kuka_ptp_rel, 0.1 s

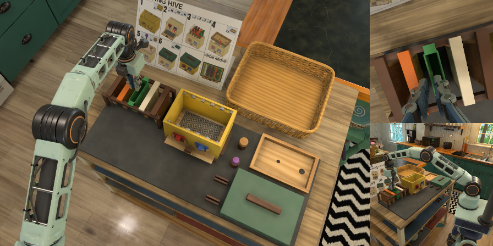R joints -1 58 -8 51 7 72 10, 695 -27 145, 0 0 -100, -27 -96 0, 12. Torso joints 443. Base. Camera 123 -326 1131, 41 8 -91, 18 -98 0

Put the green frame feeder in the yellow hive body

PTP_REL {A1 0.03, A2 0.29, A3 0.05, A4 0.74, A5 0.02, A6 -1.04, A7 -0.09}
GRIP(12.1)
